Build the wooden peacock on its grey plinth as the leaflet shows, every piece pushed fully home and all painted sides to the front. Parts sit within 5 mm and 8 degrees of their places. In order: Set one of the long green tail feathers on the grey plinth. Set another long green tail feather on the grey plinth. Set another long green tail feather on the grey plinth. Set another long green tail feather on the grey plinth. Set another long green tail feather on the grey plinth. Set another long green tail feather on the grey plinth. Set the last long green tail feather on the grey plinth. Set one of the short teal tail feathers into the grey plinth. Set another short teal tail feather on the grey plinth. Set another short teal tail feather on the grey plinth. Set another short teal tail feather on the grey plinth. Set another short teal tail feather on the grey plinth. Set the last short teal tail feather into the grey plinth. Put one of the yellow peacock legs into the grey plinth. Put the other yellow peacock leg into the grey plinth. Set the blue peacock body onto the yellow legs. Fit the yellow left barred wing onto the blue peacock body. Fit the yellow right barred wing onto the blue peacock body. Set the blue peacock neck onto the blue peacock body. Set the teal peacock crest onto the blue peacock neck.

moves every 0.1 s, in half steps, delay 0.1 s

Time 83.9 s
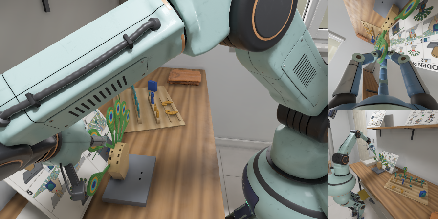C531 R460571332508561579400499510000t500489645i505503645m495504645e525509321

R491540508
R499518510
hold
hold
hold
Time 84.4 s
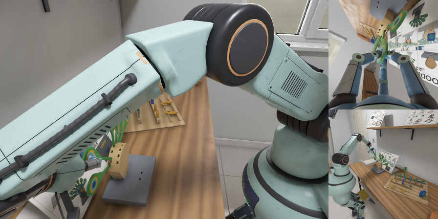C531 R458579332508559581401499511000t500489645i505503645m495504645e523512321

hold
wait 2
R499502502499500502500
R501504502501500504500
R501504502500498506500
R501504502500498508500
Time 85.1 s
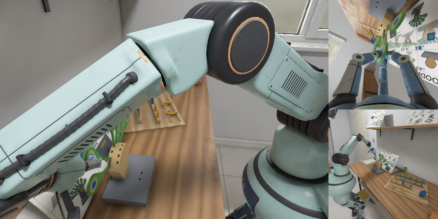C531 R458579333507559581401497511000t500489645i505503645m495504645e524511321

R503504505
R502504507
R499504510
R499506510
R500506506
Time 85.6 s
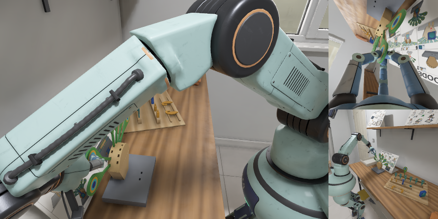C531 R458580334505559581401494510000t500489645i505503645m495504645e525509322

R500508506
R502508507
R502508509
R500508508
R500508508
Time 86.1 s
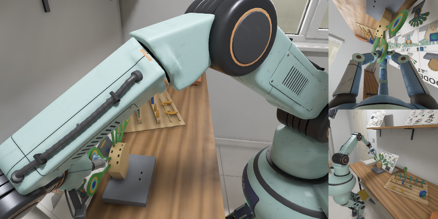C531 R458583336505559581401494510000t500489645i505503645m495504645e524509323

R502508507
R502506507
R500506506
R500508506
R502508507
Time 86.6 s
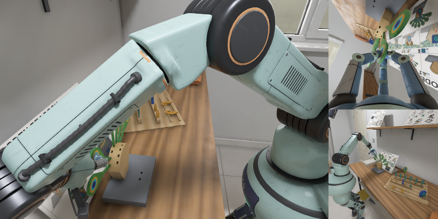C531 R458584338505559581401494510000t500489645i505503645m495504645e524509324

R501504504
Rm530482472
hold
hold
R500500500
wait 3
Rt500517490i479487483m521487483
R499502504t500504498i494497497m506497497
R501504504t500498500i502501500m498501500
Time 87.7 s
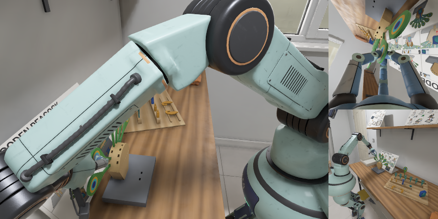C531 R458585339505559581401494510001t500488646i505503646m495504645e524509324

R501504504t500497500i504502500m496502500
Rt500494500i508504500m492504500
Rt500486500i513507500m487506500
Rt500488501i512506501m488506501
Rt500496501
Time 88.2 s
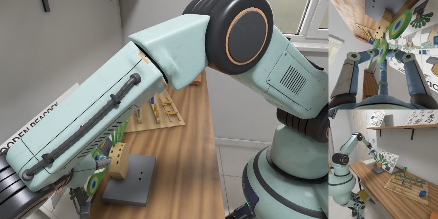C531 R458585339505559581401494510027t500475646i517510646m483510646e524509324

hold
Ri501501500
R499498496
R500492487
R499482477
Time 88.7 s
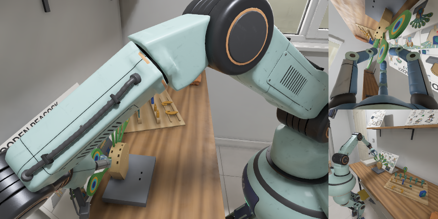C531 R458585338505559581401494510031t500476647i520512646m479512646e524509324

R496466463
R496452463
R496434484498498501500
R496416513496498501500
R495398538494496500500
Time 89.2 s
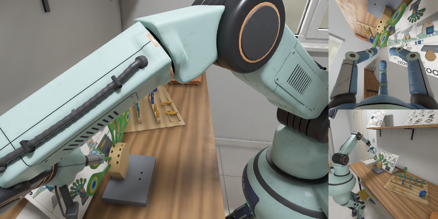C531 R458569333504561580401494509031t500476647i521512646m479512646e527505323

R494398555494496500500
R495422574492494500500
R493456594490492499500
R492492612488492498500
R490512624485490500500
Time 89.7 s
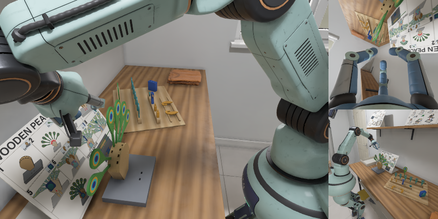C531 R456553355499568574400495503031t500476647i521512646m479512646e535491338

R491522627485490500500
R491524627485490500500
R491524627485490500500
R491524622485488502500
R491524622485488502500
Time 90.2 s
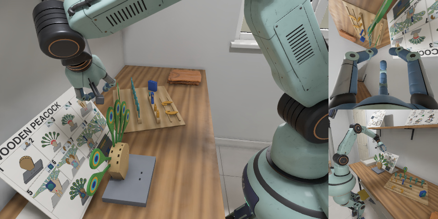C531 R453560389493577564400495494031t500476647i521512646m479512646e540486354

R491526627485490500500
R491526627485490500500
R490528626485490502500
R490528624485488502500
R490528624485488500500
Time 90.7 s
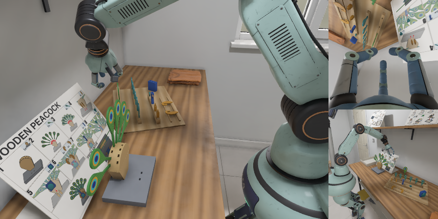C531 R450567423487585551401494485031t500476647i521512646m479512646e538489369

R490530624485490500500
R490534626485490500500
R490536626487490502500
R490542624487490502500
R490558616487490500500
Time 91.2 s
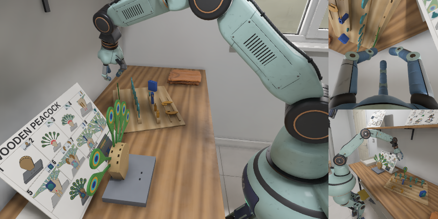C531 R447576457484591538403492477031t500476647i521512646m479512646e530503390

R491570602489490501500
R493568573491494502500
R498550543496496501500
R499528516
hold
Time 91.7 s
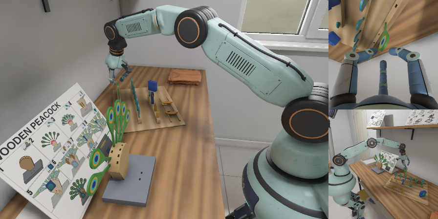C531 R446591474482594530404491472031t500476647i521512646m479512646e526521403

hold
hold
hold
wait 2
R500506500t500505500i496498500m504498500
R499514502
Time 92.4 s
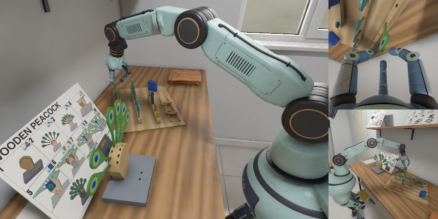C531 R446591474482593531404490472030t500477647i520512646m480512646e526521403

R499526502t500506500i496498500m504498500
R500534500t500505500i496497500m504498500
R501530498t500505500i496497500m504498500
R500520500t500505500i496497500m504498500
R500508500t500505500i495498500m504497500
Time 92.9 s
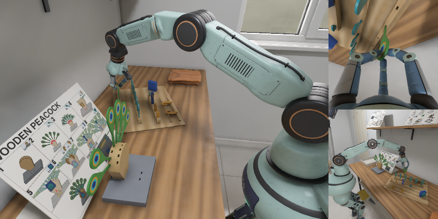C531 R446598474482593531404491472015t500486647i514508647m486508647e525523404

Rt500505500i495498500m504497500
Ri495497500m504497500
Rt500500499i500499500m505497500
Rm505497499
Rm506496499
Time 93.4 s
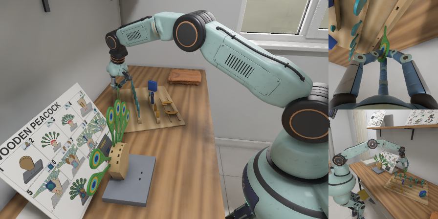C531 R446598474482593531404491472008t500487647i511507647m491506647e525523404

Rt500506497i493495496m506496496
Rt500518491i480488487m517489487
Rt500527484i470483476m526483476
Rt500528481i470482473m529481471
R500498500i471482473m529481472
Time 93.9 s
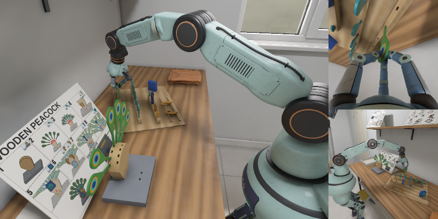C531 R446598474482593531404491472000t500490646i506505645m495505645e525523404

R500486500t500526482
R500472500
R502458501
R507448498
R520430487500502500500
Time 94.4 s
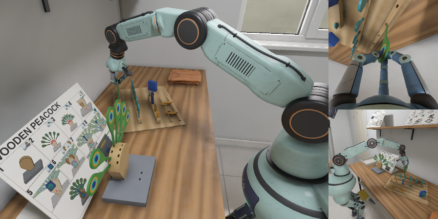C531 R446590474482593531404490472000t500490646i506505645m496505645e526520403

R534416470502504501500
R545414449504504499500
R548418429505506497500
R545422418507506498500
R543426411507508498500
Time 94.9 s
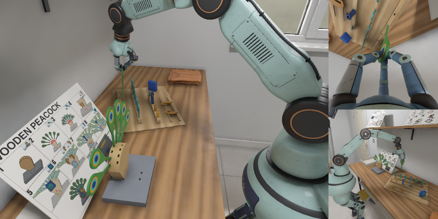C531 R458568459483592536403491476000t500490646i506505645m496505645e538495389

R543428404507510498500
R540432401507510496500
R537438398507508496500
R534440393507510496500
R529446390507510496500
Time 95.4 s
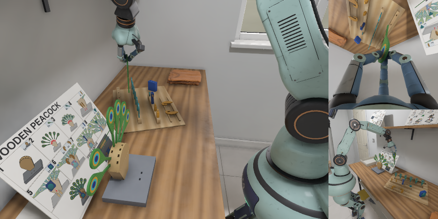C531 R469550432487589544402494484000t500490646i506505645m496505645e554478370

R524454384509510497500
R519462380509512497500
R512470376509512497500
R504484376509512497500
R496494374511512497500
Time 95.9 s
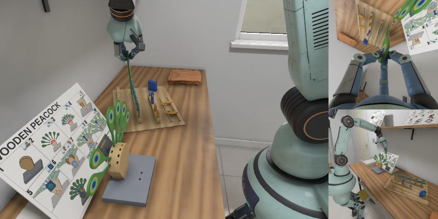C531 R474541400493584553400496493000t500490646i506505645m496505645e562473358

R489506376511512497500
R481516375511512497500
R474528377511512497500
R467540380509512497500
R462550389509510498500
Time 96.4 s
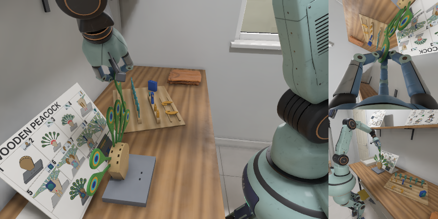C531 R469546368501579562400499504000t500490646i506505645m496505645e550479348

R459562400509510498500
R460576423509508498500
R465586448506506500500
R480570475502504501500
R493544496
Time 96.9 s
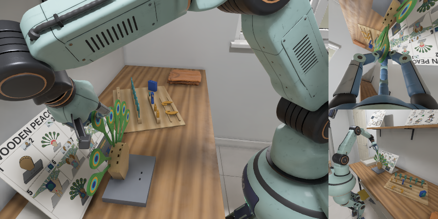C531 R460564350507574567401499511000t500490646i506505645m496505645e533493337

R499522504500500500500
R499508502
hold
hold
hold
hold
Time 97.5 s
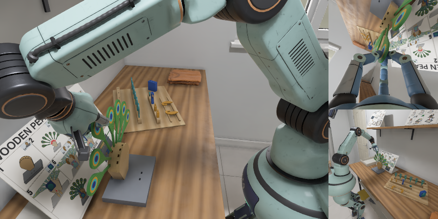C531 R460567350507574567401499511000t500490646i506505645m496505645e532494337

hold
R502500501499502502500
R506504502498504506500
R505508504
R503508505
R500508506
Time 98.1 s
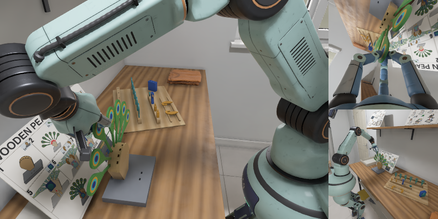C531 R460569351506575566401497513000t500490646i506505645m496505645e533493337

R500508506
R501510504
R499510502
R499510502
R501510504
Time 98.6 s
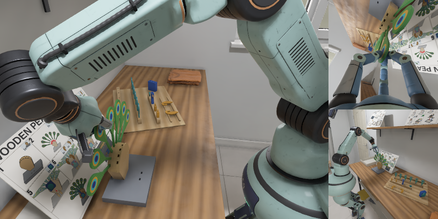C531 R460571352506575566401497513000t500490646i506505645m496505645e533494338

R501510504
R501510504
R501510504
R501510504
R501510504
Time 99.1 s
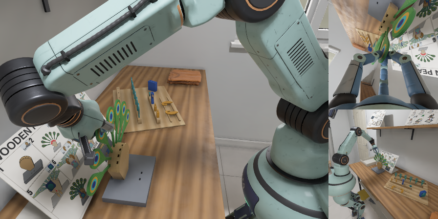C531 R461574353506575566401497513000t500490646i506505645m496505645e532494338

R501510504
R501510504
hold
hold
R499504502
R499504502499502502500
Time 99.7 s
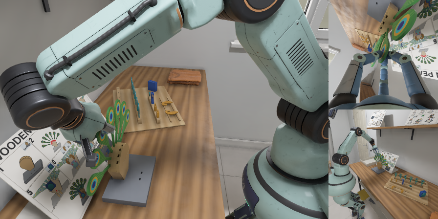C531 R461575353506575566401496513000t500490646i505505645m496505645e532494338

hold
R501508502
R501510504
hold
hold
R498500501
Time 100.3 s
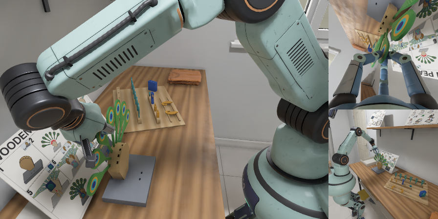C531 R461575353506575566401495513000t500491645i505505644m496505645e532494338

hold
R499502502
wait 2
R500500500
Ri472482474m528481473
Ri473482474m527481473
Rm526481473
R499502502t500516491i484488486m516487486
R501506502t500503498i500498498m500498498
R503510505t500498500i505501500m495501500
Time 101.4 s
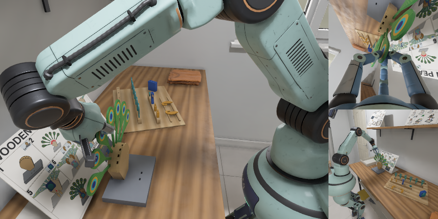C531 R460575353506575566401496514000t500490646i506505644m495505645e532494338

Rt500497500i507502501m493502501
R499504502t500493500i510503501m488504501
Rt500486500i515506502m484507502
Rt500489500i511505501m488505501
Rt500494500i506503501m494503501
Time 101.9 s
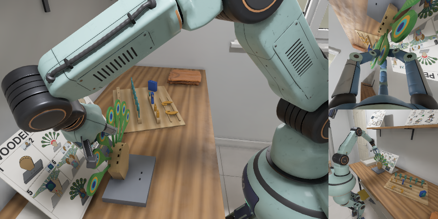C531 R461577354506575566401496514027t500478646i519510646m481511646e532494338

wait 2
Ri499500500
Rm501499500
R499496498
R498488491
R497478480i499500500m501500500
R498462470
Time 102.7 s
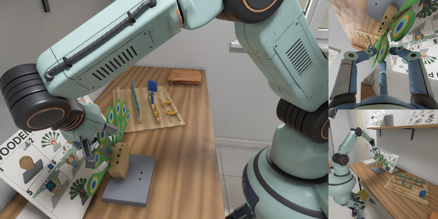C531 R460575353506575566401496514033t500475646i522512646m479512647e532494337

R499448477498498499500
R502442507494496498500
R506440543490494499500
R509440582484492497500
R511446603480490496500
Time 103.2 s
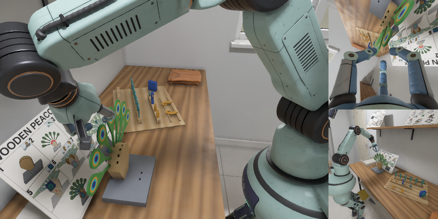C531 R461560355504579562401497510032t500475646i521512646m479512646e539487343

R514458615478490498500
R513470619478490498500
R513482623478488498500
R513496625478488498500
R513512623477488499500
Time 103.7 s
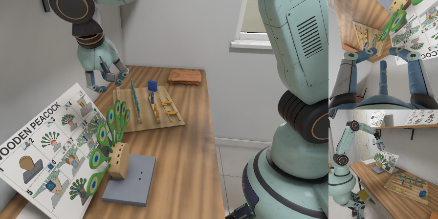C531 R464552387501590544400501500032t500475646i521512646m479512646e549479358

R514528621477488499500
R513540617478490498500
R513550610480490498500
R512562608482490499500
R512570606482490499500
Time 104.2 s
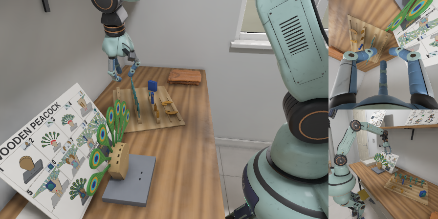C531 R468562418499597524401502489032t500475646i521512646m479512646e546484373

R510574599482490499500
R512580593484490499500
R511588589484492499500
R510596584485492500500
R509610576488492498500
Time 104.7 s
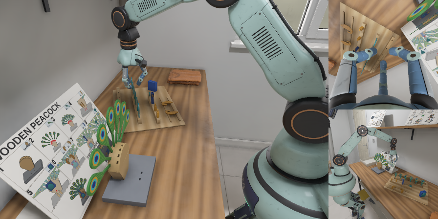C531 R471584444500600507402501480032t500475646i521512646m479512646e537498393

R507612561490494499500
R504592541494496500500
R503564524498498501500
R502528509
R501508502500500500500
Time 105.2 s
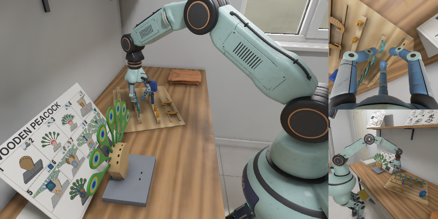C531 R472608456500600500403500476032t500475646i521512646m479512646e532512403

hold
hold
hold
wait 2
R501512498t500504500i497498500m504498500
R501526498501502502500
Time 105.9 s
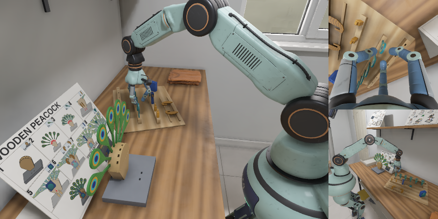C531 R472608456500600500403500476032t500475646i521512646m479512647e532512403

R501532498i496498500m504498500
R500530500t500504500i496498500m504497500
R500520500m504497500
Rt500504500i496498500m504497500
Rt500504501m505498500
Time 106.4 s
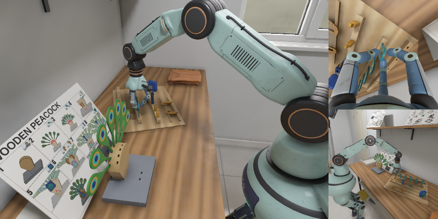C531 R472615456499600501403499476019t500482646i516509646m485508647e531514404

Rt500504501i496498501m505498500
Rt500504500i496498500m505498500
Rt500506500i496498500m505497500
Rt500506500i495497500m505497500
Rt500500499m501499500
